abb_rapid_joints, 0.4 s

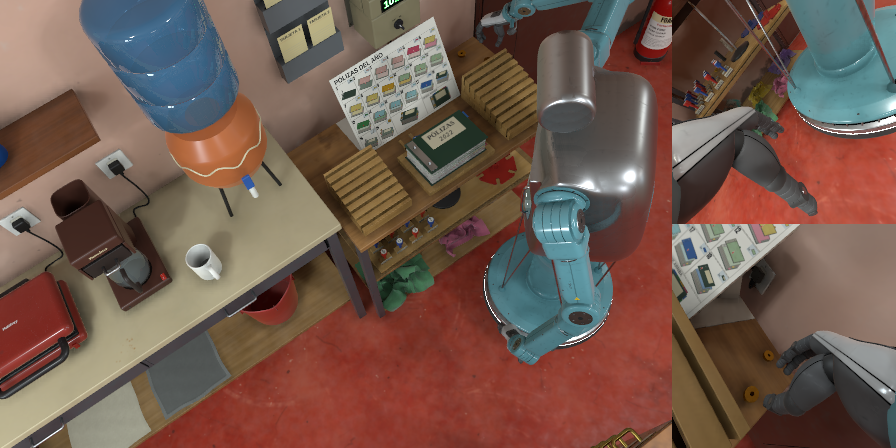R joints 87 109 -103 101 74 -28 24, 360 -619 828, 0 1 -100, 94 -35 0, 42, tips 15 18 125, 24 76 125, 7 75 125. L joints -17 14 8 52 83 -39 -127, 104 322 407, -8 12 -99, -57 81 14, 96, tips 15 12 123, 21 -106 124, 4 -106 125. Torso joints 241. Base. Camera 210 914 2327, 28 -41 -87, -94 -28 -17
T_ROB_R: MoveAbsJ [86.5,109.0,-103.1,101.3,74.0,-27.8,23.8], vmax, fine, tool0;
T_ROB_R: g_MoveTo 42.4;
T_ROB_R: Set_thumb [15.1,17.9,124.5];
T_ROB_R: Set_index [24.3,75.6,125.2];
T_ROB_R: Set_middle [6.6,75.0,125.3];
T_ROB_L: MoveAbsJ [-16.8,14.1,8.1,52.4,83.1,-39.2,-127.3], vmax, fine, tool0;
T_ROB_L: g_MoveTo 96.0;
T_ROB_L: Set_thumb [15.2,12.0,123.1];
T_ROB_L: Set_index [21.2,-105.6,124.2];
T_ROB_L: Set_middle [4.1,-106.2,125.3];
Set_torso [240.6];
Set_base [0.0,0.0,0.0];

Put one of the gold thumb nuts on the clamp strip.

T_ROB_R: MoveAbsJ [86.3,108.4,-104.0,100.9,72.8,-26.8,24.8], vmax, fine, tool0;
T_ROB_R: Set_thumb [15.0,17.8,124.5];
T_ROB_R: Set_index [24.3,75.7,125.2];
T_ROB_R: Set_middle [6.6,75.1,125.3];
T_ROB_L: Set_thumb [15.1,11.9,123.1];
Set_base [0.1,0.2,0.0];
